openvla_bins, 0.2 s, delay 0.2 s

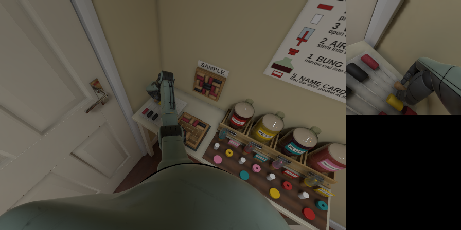R -112 -116 1022, 16 49 86, -83 -41 38, 10, tips 19 35 149, 21 76 150, 8 52 90, -13 48 80. Base. Head 21 55. Camera 802, 0 -57 -82

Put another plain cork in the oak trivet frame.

128 128 128 128 128 128 21 128 128 128 128 128 128 128 128 128 128 128 128 128 128 128 128 128
